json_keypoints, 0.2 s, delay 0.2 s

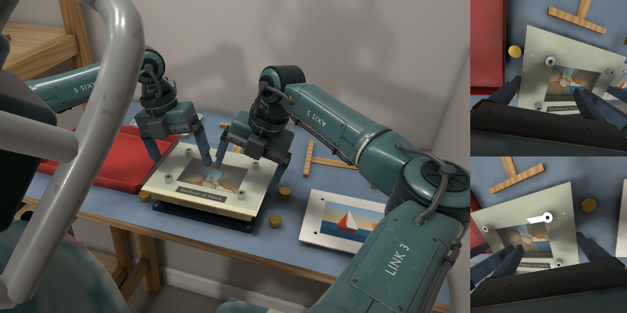R 543 -67 77, 1 27 -96, 1 -96 -27, 103. L 542 67 76, 0 -29 -96, 2 -96 29, 102. Base. Camera -51 -235 546, 78 25 -57, 31 -95 2
{"right": {"points": [541.9, -100.2, 192.6, 542.4, -8.2, 94.0, 543.4, -126.4, 60.4]}, "left": {"points": [542.5, 101.0, 191.4, 543.3, 8.2, 94.0, 541.2, 124.9, 59.0]}, "base": [0.0, 0.0, 0.000]}

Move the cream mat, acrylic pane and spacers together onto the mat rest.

{"right": {"points": [540.9, -96.3, 210.9, 541.0, -3.0, 114.1, 542.7, -119.0, 78.4]}, "left": {"points": [541.6, 97.2, 209.6, 542.2, 3.1, 113.8, 540.8, 117.9, 76.9]}, "base": [0.0, 0.1, 0.000]}
